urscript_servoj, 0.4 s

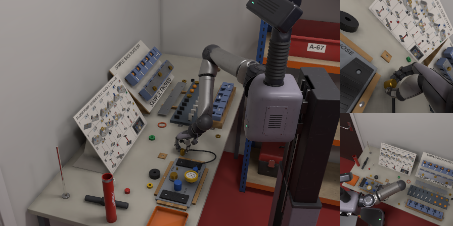R joints 98 58 22 127 10 65 -42, 351 -244 24, 0 0 -100, 88 -48 -1, 19, tips 13 22 105, 20 54 106, 5 52 105, -8 34 56. Torso joints 822. Base. Camera 348 1201 1126, 4 -85 -53, -100 -4 0
servoj([1.7088, 1.0042, 0.3899, 2.2229, 0.1674, 1.1431, -0.7306])
rq_move(196)
set_thumb([0.013, 0.022, 0.105])
set_index([0.020, 0.054, 0.106])
set_middle([0.005, 0.052, 0.105])
set_ring([-0.008, 0.034, 0.056])
set_torso([0.822])
set_base([0.000, 0.000, 0.0000])

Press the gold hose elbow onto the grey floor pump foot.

rq_move(253)
set_thumb([0.014, 0.037, 0.101])
set_index([0.019, 0.047, 0.104])
set_middle([0.005, 0.048, 0.103])
set_ring([-0.008, 0.034, 0.053])
set_base([0.000, 0.000, -0.0001])
